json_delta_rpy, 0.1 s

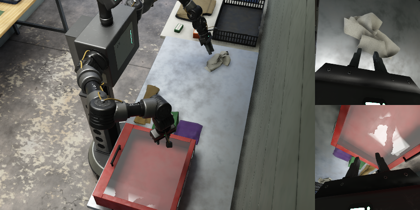R 476 -360 240, -9 17 -98, -61 -79 -8, 46. L 488 546 49, 52 -22 -82, -10 -98 20, 35. Base. Camera 798 -1168 1545, -25 59 -77, 93 36 -3

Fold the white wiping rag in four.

{"left": {"position": {"x": 3.2, "y": -1.0, "z": -2.0}, "rotation": {"roll": 2.1, "pitch": 0.0, "yaw": -3.1}, "grip": 0.35}}
